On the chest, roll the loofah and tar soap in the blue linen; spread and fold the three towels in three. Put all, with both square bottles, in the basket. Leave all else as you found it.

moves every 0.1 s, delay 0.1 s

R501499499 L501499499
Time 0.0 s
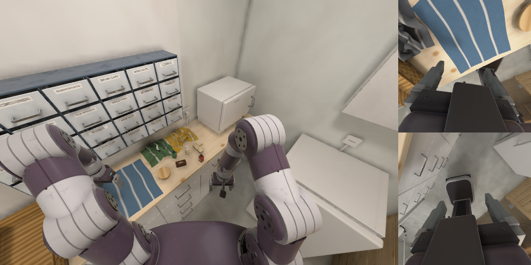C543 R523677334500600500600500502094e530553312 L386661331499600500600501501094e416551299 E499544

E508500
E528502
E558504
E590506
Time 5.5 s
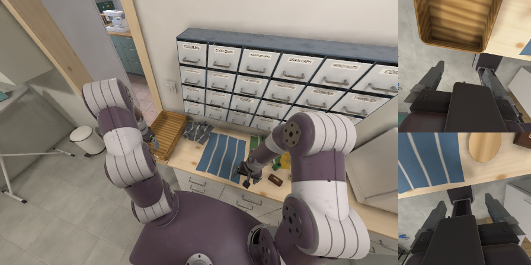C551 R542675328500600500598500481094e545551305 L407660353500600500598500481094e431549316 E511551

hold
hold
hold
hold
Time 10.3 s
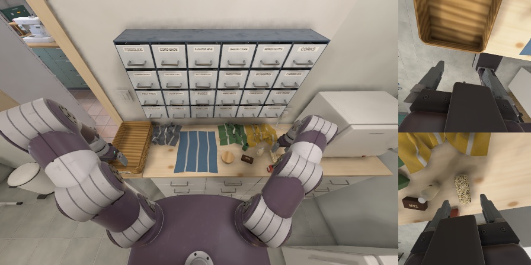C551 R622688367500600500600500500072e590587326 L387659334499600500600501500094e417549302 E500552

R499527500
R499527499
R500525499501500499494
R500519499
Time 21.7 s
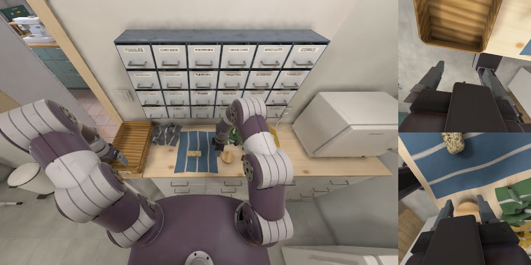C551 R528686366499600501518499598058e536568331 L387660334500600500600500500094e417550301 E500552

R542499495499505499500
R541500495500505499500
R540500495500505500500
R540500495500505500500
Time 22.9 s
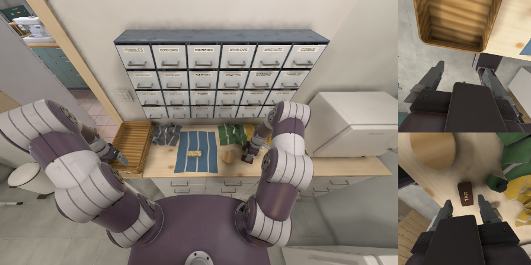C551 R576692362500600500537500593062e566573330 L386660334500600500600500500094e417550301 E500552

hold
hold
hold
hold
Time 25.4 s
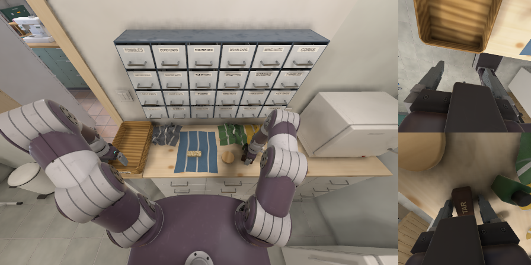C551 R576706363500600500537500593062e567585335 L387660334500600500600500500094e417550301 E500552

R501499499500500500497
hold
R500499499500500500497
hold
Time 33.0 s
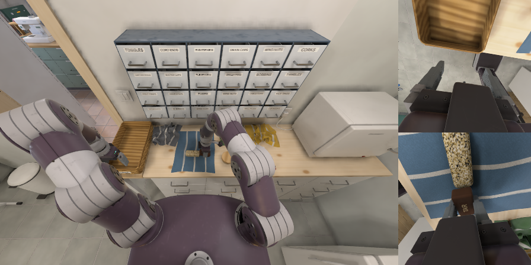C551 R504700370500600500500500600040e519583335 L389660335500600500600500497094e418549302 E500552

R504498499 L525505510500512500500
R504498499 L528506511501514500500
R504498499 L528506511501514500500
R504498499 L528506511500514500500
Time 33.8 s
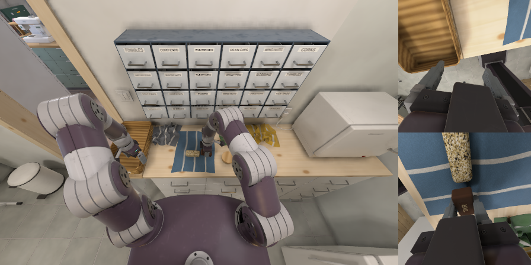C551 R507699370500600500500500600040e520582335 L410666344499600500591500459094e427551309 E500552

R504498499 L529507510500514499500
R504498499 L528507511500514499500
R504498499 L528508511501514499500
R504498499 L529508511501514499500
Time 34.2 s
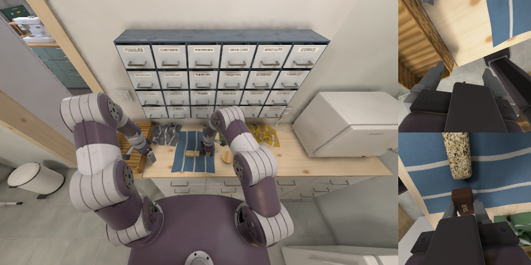C551 R508699370500600500500500600040e521582335 L423670350499600500580500441094e433553314 E500552

R504498499 L529508511500514500500
R505499499 L529508510500513500500
R505499499 L529508510501513499494
R505499499 L529509510501514499500
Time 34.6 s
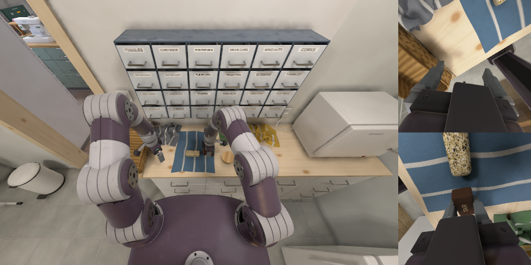C551 R510698370500600500500500600040e522581335 L437674355500600500565500424088e441557320 E500552

R504499499 L529509511501514499495
R504499499 L529509510500514500500
R504499499 L529509510500514500495
R505499499 L529510510500514499500
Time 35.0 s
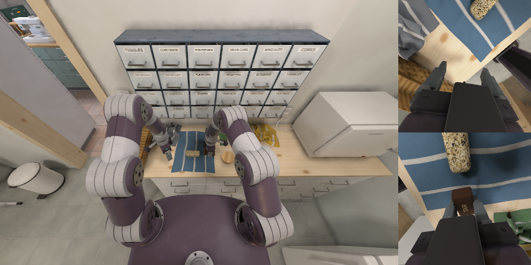C551 R512698370500600500500500600040e523581335 L448678359499600500549500413078e447560324 E500552

R505499499 L529511510501514499496
R504499499 L529511511501514499500
R505499499 L529510511501514499495
R505499499 L529510511501514500500
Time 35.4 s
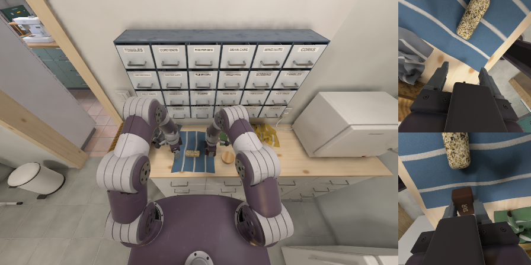C551 R514698370500600500500500600040e524581336 L460683364500600500529500404069e455566328 E500552

R505499499 L530511510501514500500
R505499499 L530512510500513499500
R504499499 L528511510500513499493
R503499499 L521508507501510499500
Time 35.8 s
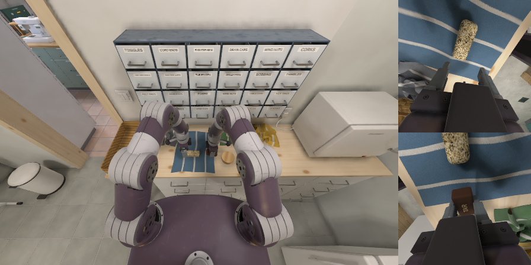C551 R516698370500600500500500600040e525580336 L473688369499600500509500400062e463573331 E500552

L513505504501506499500
L506502501500503500500
L502500500500501500500
R500499499
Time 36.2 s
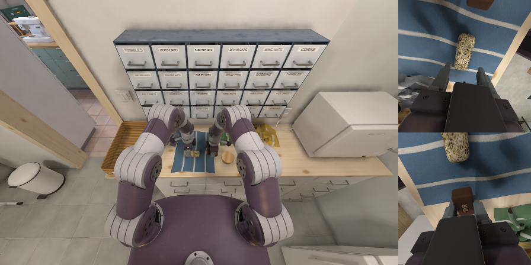C551 R516698370500600500500500600040e526580336 L478690371500600500500500400062e467577333 E500552

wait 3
L499499498
L499498498
hold
hold
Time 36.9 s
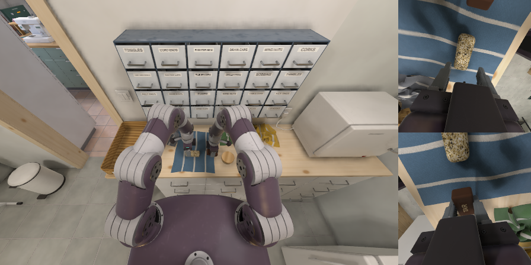C551 R516698370500600500500500600040e526580336 L478690371500600500500500400062e467576333 E500552

hold
L503503500500501500500
L506507501500502500500
L510513501501502500500
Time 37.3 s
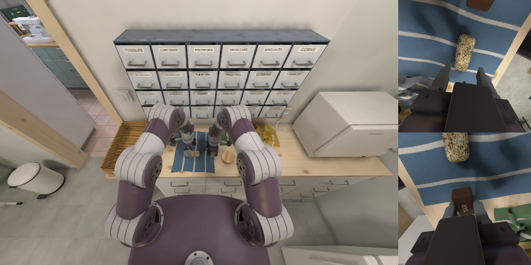C551 R516698370500600500500500600040e526580336 L479691371500600500499500400062e468577333 E500552

L511518502501502500500
L507522501
L502523499
L500518499
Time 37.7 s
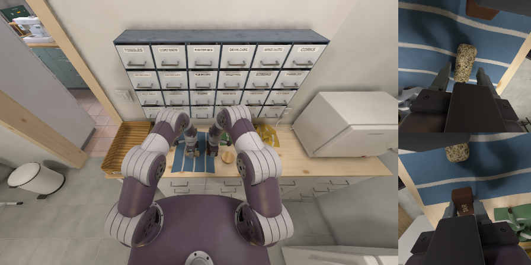C551 R516698370500600500500500600040e526580336 L483700372499600500497500400062e471584335 E500552

L500511499
L500505498
hold
hold
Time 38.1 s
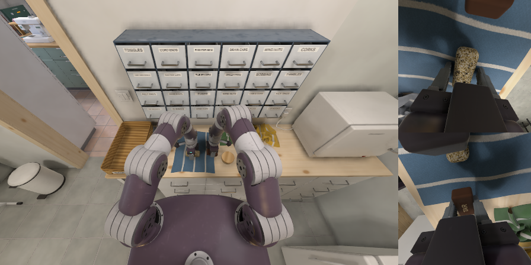C551 R516698370500600500500500600040e526580336 L483705372500600500497500400062e471589336 E500552

hold
L499499499500501500497
hold
L500499499500500500497
hold
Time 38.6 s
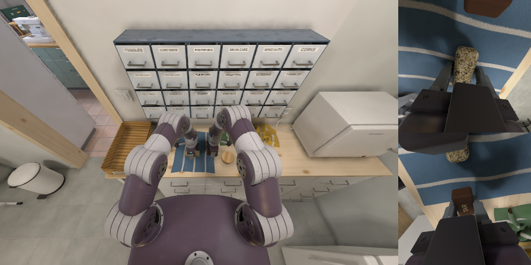C551 R516698370500600500500500600040e526580336 L483705372500600500496500400059e471589336 E500552

L500499499500500500497
hold
L500499500500500500497
hold
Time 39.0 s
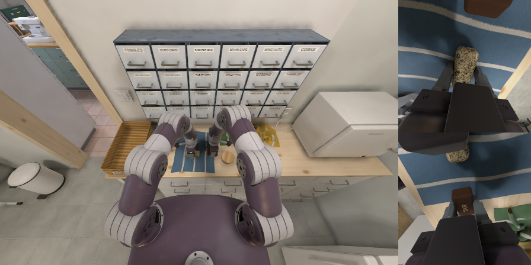C551 R516698370500600500500500600040e526580336 L483705372500600500497500400053e471589337 E500552

L500499499500500500497
hold
L499499499500500500497
hold
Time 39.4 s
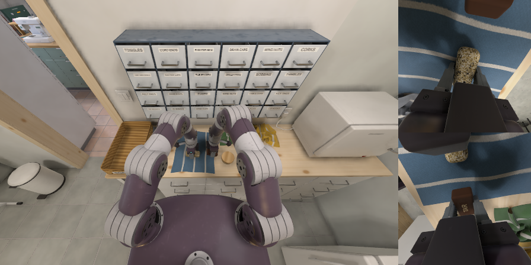C551 R516698370500600500500500600040e526580336 L483705372500600500497500400047e471589337 E500552

L500500499500500500497
hold
L500499499500500500497
hold
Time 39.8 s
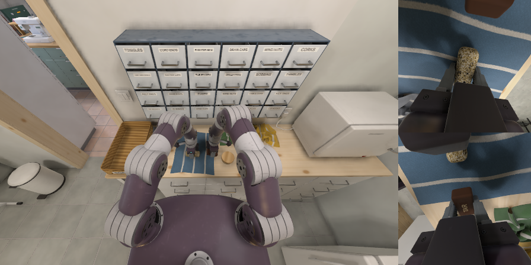C551 R516698370500600500500500600040e526580336 L483705372500600500497500400042e471589337 E500552

L500499499501500500497
hold
L500499499500500500497
hold
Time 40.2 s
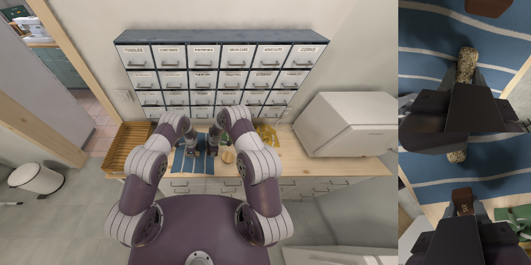C551 R516698370500600500500500600040e526580336 L483705372500600500497500400039e471589337 E500552

hold
L498496498500500500497
L496492498
L491493497500499500500
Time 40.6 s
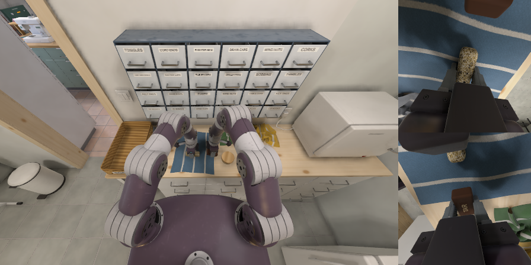C551 R516698370500600500500500600040e526580336 L482704372500600500497500400037e471588336 E500552

L486497496500498500500
L483499496500498500500
L483500496500498500497
L488503497
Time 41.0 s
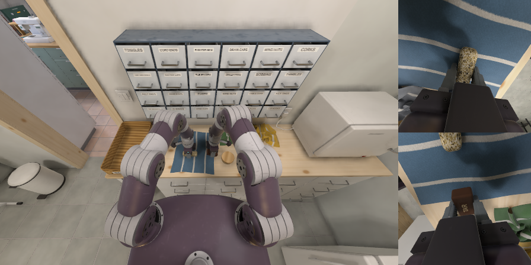C551 R516698370500600500500500600040e526580336 L476703371500600500499500400037e466586337 E500552

L494505498500499500500
hold
L500500499
hold
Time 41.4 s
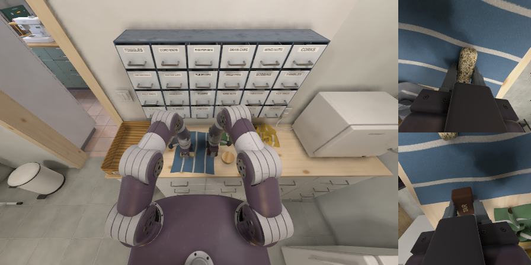C551 R516698370500600500500500600040e526580336 L474704370500600500500500400036e466587337 E500552

hold
L500499499500500500520
hold
hold
hold
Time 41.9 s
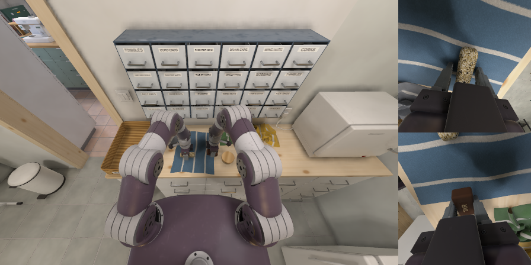C551 R516698370500600500500500600040e526580336 L474704370500600500500500400056e466587337 E500552

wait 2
L500492499
L500483499
R499498499 L500475499
R498498499 L500473498
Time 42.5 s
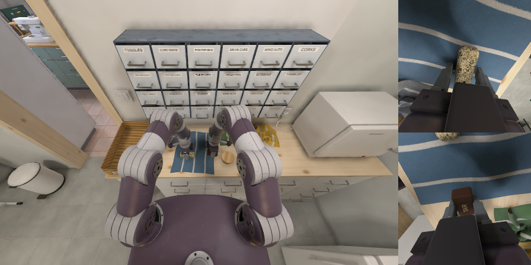C551 R516698370500600500500500600040e526580336 L474700370500600500500500400056e465581335 E500552

R496499499 L498480498500498500500
R495500499 L497490498501496500500
R494499499 L495495496502494500500
R493499499 L493496495502491499497
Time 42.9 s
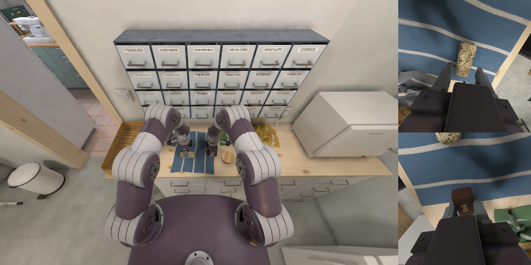C551 R515698370500600500500500600040e525581336 L473693370500600501503501400056e464577333 E500552

R492499499 L492496493503488499500
R491499500 L491495493504487499500
R490499500 L489496491504485499500
R490500499 L489497491504484499500
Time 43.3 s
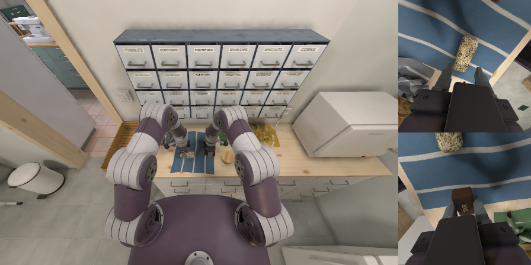C551 R511698370500600500500500600040e522581335 L469691367501600507523506403053e461573330 E500552

R490500499 L489498491504483499500
R490499499 L489497491504483498497
R490499499 L489498490504483498500
R491500499 L490498490504483499500
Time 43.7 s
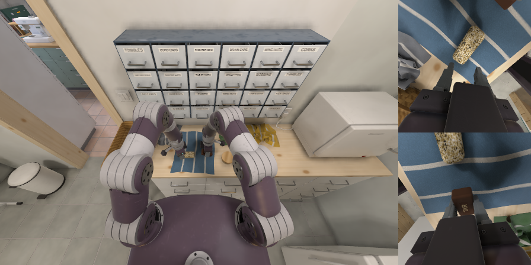C551 R507699370500600500500500600040e520582335 L465690364501599513545511411050e459570328 E500552

R493500500 L492498490504483498500
R494500500 L494498490504484498500
R495500499 L495499490504485498500
R496500498 L496499490504487498497
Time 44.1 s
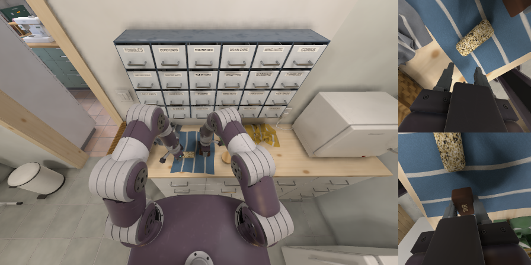C551 R503699371500600500500500600040e517583335 L461690360500598520568514428050e456570320 E500552

R497500499 L496499491504487497500
R497500499 L497500491503487497500
R497501499 L498500491503488497500
R498501499 L498500491504488497500
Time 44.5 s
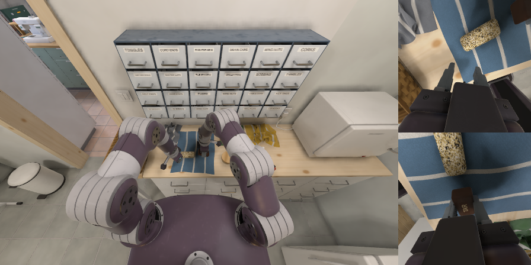C551 R502700371500600500500500600040e517584335 L459690357500597525580515442047e455572313 E500552

R498501499 L498501491505488496500
R498502499 L498501491505488496500e496508479
R498502499e500503501 L498501492504489497500e497505485
R498501500e498501502 L499501494503493497500e499503492
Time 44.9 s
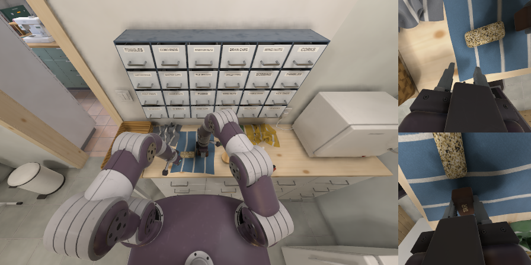C551 R500700371500600500500500600040e516584335 L458690353500595533591513461047e453575300 E500552

R499501500e498501502 L500500496501496498500e499501498
Re500501501 Le500500501
R500499499
L501499498
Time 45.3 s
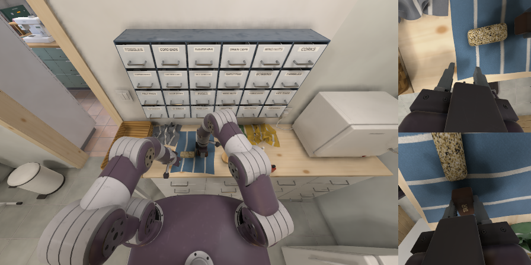C551 R500701371500600500500500600040e515585336 L457691352500594534593512466047e453576299 E500552

hold
R500500499
R500501499
R500503499
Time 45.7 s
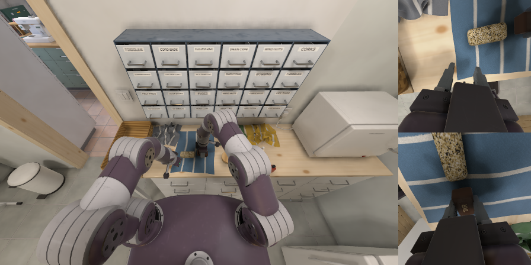C551 R500702371500600500500500600040e515585336 L457691352500594534593512466047e453576299 E500552

R499505499
R498507500
R498508499500500500500
R499505500
